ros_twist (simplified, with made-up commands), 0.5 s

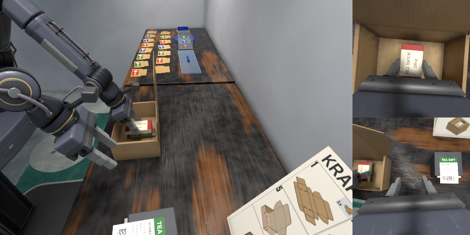R 531 -229 961, 50 7 -87, 14 -99 0, 56. L 565 22 832, 43 0 -90, -1 -100 -1, 58. Base. Camera 664 -554 1307, 7 79 -61, 99 -11 -2

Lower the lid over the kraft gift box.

right_twist: {linear: {x: 0.000, y: 0.000, z: 0.000}, angular: {x: 0.00, y: 0.00, z: 0.00}}
right_gripper: {position: 0.056}
left_twist: {linear: {x: 0.000, y: -0.001, z: 0.009}, angular: {x: 0.00, y: 0.01, z: 0.00}}
left_gripper: {position: 0.072}
cmd_vel: {linear: {x: 0.000, y: 0.000}, angular: {z: 0.000}}
